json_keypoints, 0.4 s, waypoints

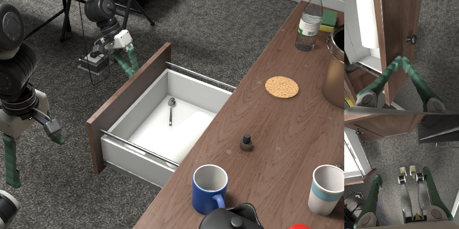R 429 61 381, 0 0 -100, 0 -100 0, 124. L 304 626 157, 48 0 -88, -87 12 -48, 0. Camera 998 -371 1153, -35 63 -69, 87 50 2
{"right": {"points": [429.3, 61.3, 501.1, 429.0, 133.3, 381.1, 429.1, -10.7, 381.0]}, "left": {"points": [246.3, 625.8, 262.5, 295.2, 627.0, 152.4, 312.6, 624.6, 162.0]}}

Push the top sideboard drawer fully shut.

{"right": {"points": [429.4, 61.1, 501.0, 429.1, 133.2, 381.1, 429.2, -10.8, 381.0]}, "left": {"points": [267.8, 625.8, 261.1, 320.0, 627.1, 152.6, 337.1, 624.7, 162.6]}}
